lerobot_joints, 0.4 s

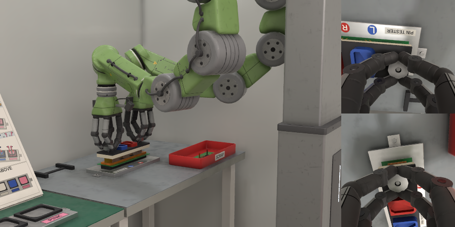R joints -16 -2 39 76 121 146 -35, 485 -79 83, 0 0 -100, -99 12 0, 0, tips 19 -8 146, 18 7 145, -18 7 145, -18 -7 145. L joints -16 -7 49 67 126 141 55, 485 80 84, 0 -1 -100, -5 100 -1, 0, tips 19 7 146, 18 -7 146, -18 -7 145, -18 8 146. Torso joints 750. Base. Camera -468 1256 407, 52 -84 -15, -85 -53 0
{"right_j1.pos": -16.4, "right_j2.pos": -2.3, "right_j3.pos": 38.7, "right_j4.pos": 75.7, "right_j5.pos": 121.4, "right_j6.pos": 146.0, "right_j7.pos": -35.2, "right_grip.pos": 0, "right_thumb_x.pos": 18.9, "right_thumb_y.pos": -8.1, "right_thumb_z.pos": 145.6, "right_index_x.pos": 18.4, "right_index_y.pos": 6.7, "right_index_z.pos": 145.4, "right_middle_x.pos": -18.4, "right_middle_y.pos": 7.0, "right_middle_z.pos": 145.0, "right_ring_x.pos": -18.4, "right_ring_y.pos": -6.5, "right_ring_z.pos": 145.3, "left_j1.pos": -16.1, "left_j2.pos": -6.7, "left_j3.pos": 48.8, "left_j4.pos": 67.4, "left_j5.pos": 125.7, "left_j6.pos": 140.9, "left_j7.pos": 54.7, "left_grip.pos": 0, "left_thumb_x.pos": 18.9, "left_thumb_y.pos": 6.8, "left_thumb_z.pos": 145.5, "left_index_x.pos": 18.4, "left_index_y.pos": -7.2, "left_index_z.pos": 145.5, "left_middle_x.pos": -18.4, "left_middle_y.pos": -7.4, "left_middle_z.pos": 145.4, "left_ring_x.pos": -18.4, "left_ring_y.pos": 7.9, "left_ring_z.pos": 145.7, "t1.pos": 750.2, "forward.pos": 0.0, "left.pos": 0.0, "turn_left.pos": 0.0}

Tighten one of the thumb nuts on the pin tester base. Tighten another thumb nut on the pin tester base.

{"right_j1.pos": -16.4, "right_j2.pos": 3.3, "right_j3.pos": 26.7, "right_j4.pos": 83.7, "right_j5.pos": 118.3, "right_j6.pos": 149.6, "right_j7.pos": 17.9, "right_grip.pos": 0, "right_thumb_x.pos": 17.9, "right_thumb_y.pos": -8.1, "right_thumb_z.pos": 145.6, "right_index_x.pos": 18.4, "right_index_y.pos": 7.7, "right_index_z.pos": 145.8, "right_middle_x.pos": -18.4, "right_middle_y.pos": 7.0, "right_middle_z.pos": 146.0, "right_ring_x.pos": -18.4, "right_ring_y.pos": -7.9, "right_ring_z.pos": 145.7, "left_j1.pos": -16.1, "left_j2.pos": -11.5, "left_j3.pos": 59.3, "left_j4.pos": 57.4, "left_j5.pos": 131.2, "left_j6.pos": 132.9, "left_j7.pos": 4.3, "left_grip.pos": 0, "left_thumb_x.pos": 18.9, "left_thumb_y.pos": 6.9, "left_thumb_z.pos": 145.2, "left_index_x.pos": 18.4, "left_index_y.pos": -6.0, "left_index_z.pos": 145.4, "left_middle_x.pos": -18.4, "left_middle_y.pos": -8.4, "left_middle_z.pos": 145.4, "left_ring_x.pos": -18.4, "left_ring_y.pos": 6.9, "left_ring_z.pos": 145.7, "t1.pos": 755.2, "forward.pos": 0.1, "left.pos": 0.0, "turn_left.pos": 0.0}
